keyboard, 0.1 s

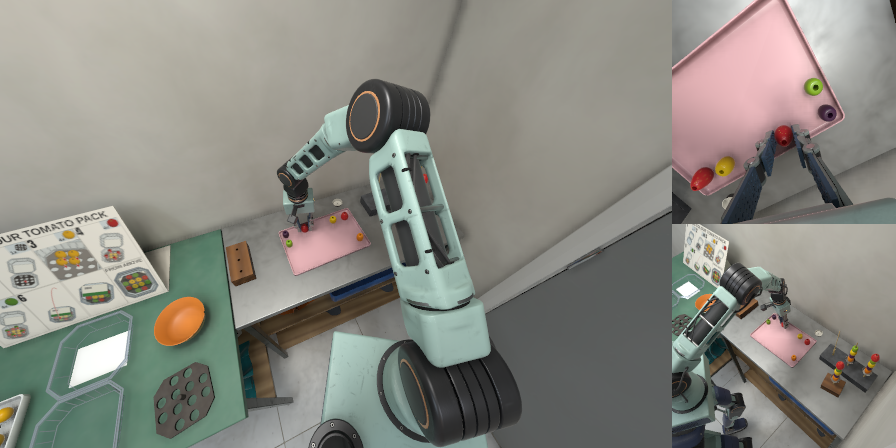R -120 683 514, -1 100 9, -99 0 -12, 29. Camera 716, 0 79 61, 100 0 0

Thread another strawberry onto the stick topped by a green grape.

> r8 x4
